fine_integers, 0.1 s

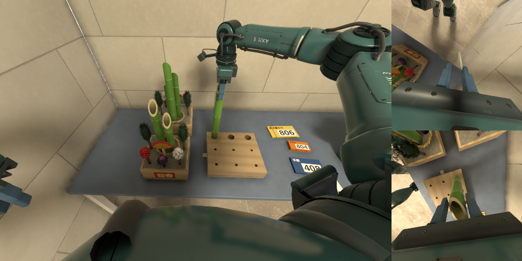R 547 -319 319, 0 1 -100, 89 -46 0, 41. L 320 259 345, 0 -1 -100, 1 100 -1, 24. Base. Head -22 46. Camera 104 -30 638, 64 -26 -72, -38 -93 0
54665,-31854,31945,-26770,-16318,-34,4095,31970,25943,34492,-142,-31398,81,2427,0,0,0,-3847,8014

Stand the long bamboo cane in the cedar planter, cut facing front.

54702,-31762,31345,-26769,-16322,-42,4095,31974,25946,34487,-139,-31395,79,2427,2,5,0,-3845,8014
